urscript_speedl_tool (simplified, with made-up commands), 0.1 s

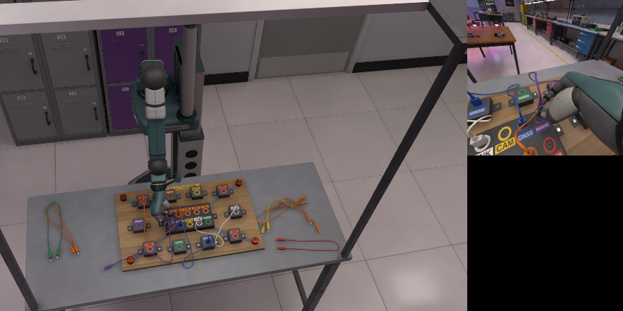R -86 1759 1083, 52 82 -25, -52 6 -85, 1, tips 15 36 123, 16 58 125, 7 45 63. Base. Camera 1846, 8 77 63, 100 -10 0

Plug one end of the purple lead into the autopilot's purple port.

speedl(in_tool([-0.024, -0.021, 0.024, 0.11, 0.00, 0.02]), a=5)
rq_move(255)
set_thumb([0.000, 0.000, 0.000])
set_index([0.000, 0.000, 0.000])
set_middle([0.000, 0.000, 0.000])
set_base([0.000, 0.000, 0.00])
